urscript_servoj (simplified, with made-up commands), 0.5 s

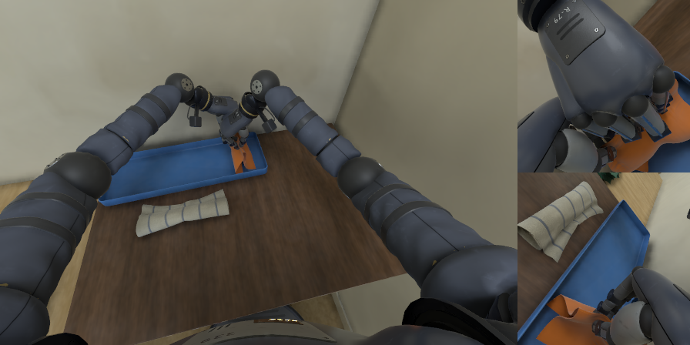R joints 58 5 -46 65 64 -84 -62, 605 23 109, 19 -8 -98, -17 98 -12, 0, tips 13 36 125, 20 50 125, 5 51 125, -13 48 122, -28 49 109. L joints 68 16 -63 52 92 -58 -61, 688 37 110, 19 -9 -98, -17 98 -12, 0, tips 16 -37 124, 22 -52 126, 4 -52 125, -12 -47 122, -28 -49 110. Torso joints 761. Base. Head -5 53. Camera 124 -6 604, 60 -5 -80, -8 -100 0
right: servoj([1.0193, 0.0897, -0.7967, 1.1294, 1.1183, -1.4589, -1.0853])
right: rq_move(255)
right: set_thumb([0.013, 0.036, 0.125])
right: set_index([0.020, 0.050, 0.125])
right: set_middle([0.005, 0.051, 0.125])
right: set_ring([-0.013, 0.048, 0.122])
right: set_little([-0.028, 0.049, 0.109])
left: servoj([1.1865, 0.2857, -1.1025, 0.9136, 1.6097, -1.0185, -1.0687])
left: rq_move(255)
left: set_thumb([0.016, -0.037, 0.124])
left: set_index([0.022, -0.052, 0.126])
left: set_middle([0.004, -0.052, 0.125])
left: set_ring([-0.012, -0.047, 0.122])
left: set_little([-0.028, -0.049, 0.110])
set_torso([0.761])
set_base([0.000, 0.000, 0.0000])
set_head([-0.0810, 0.9305])

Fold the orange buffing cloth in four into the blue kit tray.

right: servoj([1.0180, -0.0354, -0.9166, 0.9872, 1.0412, -1.3501, -1.0591])
right: set_thumb([0.017, 0.058, 0.117])
right: set_index([0.019, 0.038, 0.120])
right: set_middle([0.005, 0.046, 0.122])
right: set_ring([-0.012, 0.047, 0.122])
left: servoj([1.0597, 0.3848, -1.0329, 0.9155, 1.7186, -0.9805, -1.2717])
left: set_thumb([0.017, -0.058, 0.116])
left: set_index([0.020, -0.040, 0.121])
left: set_middle([0.004, -0.045, 0.122])
set_base([0.000, 0.000, 0.0001])
